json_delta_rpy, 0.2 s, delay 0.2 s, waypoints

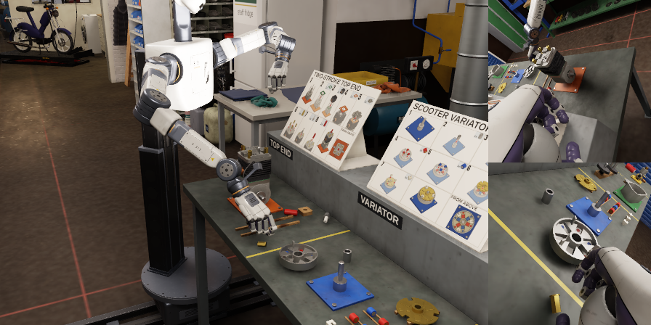R 632 -527 48, 5 12 -99, 92 -39 0, 28, tips 16 16 109, 17 74 108, 7 43 74, -10 40 66, -21 39 59. L 397 153 322, -1 0 -100, -7 100 0, 15, tips 17 -26 106, 17 -68 107, 7 -43 74, -10 -40 66, -22 -40 59. Base. Camera 1137 -1717 787, -40 84 -36, 91 42 -1

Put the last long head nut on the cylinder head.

{"right": {"position": {"x": -0.9, "y": 1.8, "z": -8.0}, "rotation": {"roll": 6.5, "pitch": -3.1, "yaw": -32.7}, "grip": 0.19, "thumb": {"thumb_x": 0.2, "thumb_y": 6.8, "thumb_z": -2.4}, "index": {"index_x": 0.1, "index_y": -7.1, "index_z": 0.0}, "middle": {"middle_x": 0.0, "middle_y": -0.5, "middle_z": -1.4}, "ring": {"ring_x": 0.0, "ring_y": 0.0, "ring_z": 0.1}, "little": {"little_x": 0.2, "little_y": 0.0, "little_z": 0.1}}, "left": {"position": {"x": 0.5, "y": -0.6, "z": 0.3}, "rotation": {"roll": 0.1, "pitch": 0.2, "yaw": 0.0}, "thumb": {"thumb_x": 0.0, "thumb_y": 0.2, "thumb_z": 0.0}, "index": {"index_x": -0.3, "index_y": 0.0, "index_z": -0.1}, "middle": {"middle_x": 0.0, "middle_y": -0.1, "middle_z": -0.2}, "ring": {"ring_x": 0.0, "ring_y": -0.1, "ring_z": 0.0}, "little": {"little_x": 0.2, "little_y": 0.0, "little_z": -0.3}}, "base": {"forward": 0.1, "left": 0.1, "turn_left": 0.0}}
